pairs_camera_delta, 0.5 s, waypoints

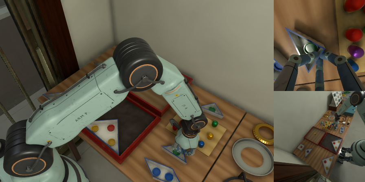R 202 257 965, 1 67 74, 99 -10 8, 2, tips 0 -12 146, 7 4 147, -6 4 147. Base. Camera 920, -1 -66 -75

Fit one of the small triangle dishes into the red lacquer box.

position x=-2 y=-15 z=-17 rotation rx=+0.1 ry=-1.5 rz=+0.6 grip=+34 thumb thumb_x=+0 thumb_y=+30 thumb_z=-19 index index_x=-34 index_y=-20 index_z=-31 middle middle_x=+31 middle_y=-19 middle_z=-31 | base forward=+0 left=+0 turn_left=+0.0
